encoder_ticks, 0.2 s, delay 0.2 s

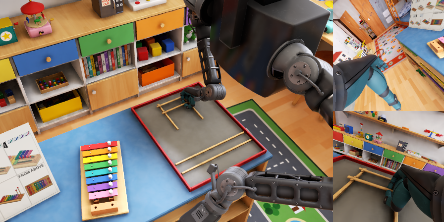R joints -41 43 -52 110 140 98 -4, 30 -329 10, 30 -18 -94, -7 -98 17, 0, tips 18 36 106, 19 54 108, 7 44 69, -10 41 60. L joints 33 83 -62 130 30 -52 67, 429 319 239, 0 0 -100, -100 0 0, 96, tips 15 12 123, 21 -106 124, 4 -106 125, -13 -107 122. Torso joints 509. Camera 716 664 1171, -36 -61 -71, -86 50 1
1581,2535,1451,3295,3641,3169,2006,0,18,36,106,19,54,108,7,44,69,-10,41,60,2420,2991,1340,3530,2391,1456,2808,96,15,12,123,21,-106,124,4,-106,125,-13,-107,122,509

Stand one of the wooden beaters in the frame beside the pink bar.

1539,2588,1451,3436,3607,3255,1950,0,19,42,104,20,48,105,7,44,65,-10,42,56,2420,2992,1340,3529,2391,1456,2807,96,15,12,123,21,-106,124,4,-106,125,-13,-107,122,509
